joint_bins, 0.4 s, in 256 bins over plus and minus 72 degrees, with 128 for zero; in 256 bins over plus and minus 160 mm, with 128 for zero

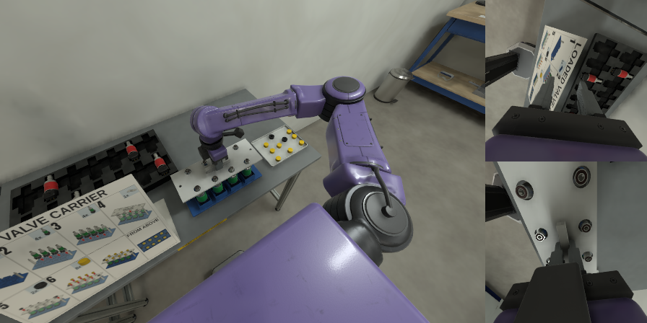R joints 97 47 79 115 -59 -99 8, 444 -146 145, 1 0 -100, 100 0 1, 14. L joints 126 75 75 98 -25 -138 -3, 461 419 331, 0 0 -100, 98 20 0, 45. Torso joints 821. Base. Head -33 56. Camera 110 -39 665, 47 -30 -83, -54 -84 0

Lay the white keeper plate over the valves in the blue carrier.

128 127 127 127 127 129 127 0 128 128 128 128 128 128 128 123 128 128 128 128 128 128
